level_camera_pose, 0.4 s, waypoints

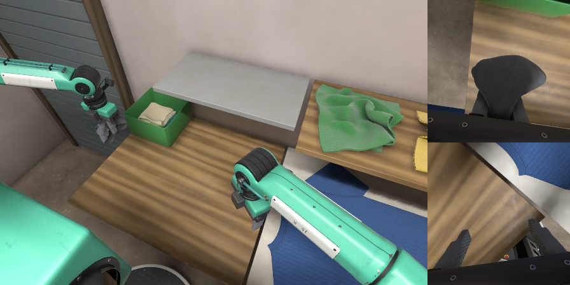R 86 608 278, 0 100 2, 43 1 -90, 89. L -389 603 595, 0 100 0, 91 0 -41, 22. Base. Camera 808, -1 75 66, 100 1 0
R521652319500600502543501410089 L403651399500600500591500459022 B500500500

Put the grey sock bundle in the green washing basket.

L422647434501600500591499459019
